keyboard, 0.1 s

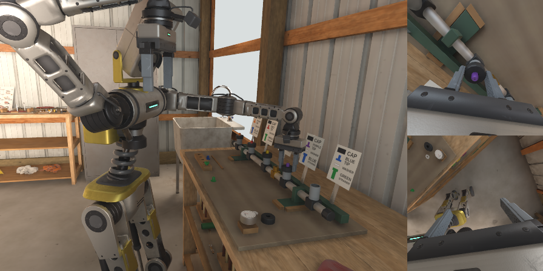R -100 32 619, 0 100 0, -20 0 -98, 110. L 345 367 1020, 0 100 0, -76 0 65, 45. Base. Camera 499, 1 23 97, 100 -2 0

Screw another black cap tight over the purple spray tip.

L> s1 e4 x10
